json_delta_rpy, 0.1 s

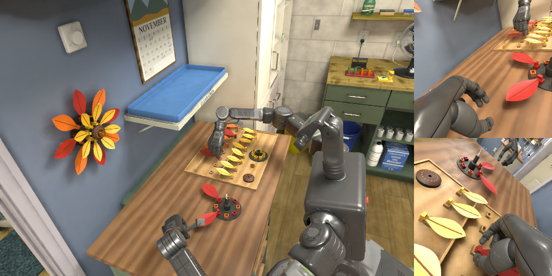R 604 -251 36, 0 1 -100, -2 100 1, 9, tips 15 30 124, 15 64 125, 6 43 74, -10 40 66, -22 39 59. L 533 248 63, -8 -37 -93, -78 60 -17, 26, tips 15 -26 124, 24 -68 126, 6 -67 125, -10 -40 66, -21 -39 60. Base. Camera 145 752 920, 38 -73 -57, -90 -42 -6

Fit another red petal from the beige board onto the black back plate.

{"right": {"grip": 0.04, "thumb": {"thumb_x": -0.1, "thumb_y": 5.0, "thumb_z": 0.0}, "index": {"index_x": 0.1, "index_y": -3.4, "index_z": 0.1}}, "left": {"grip": 0.28}}
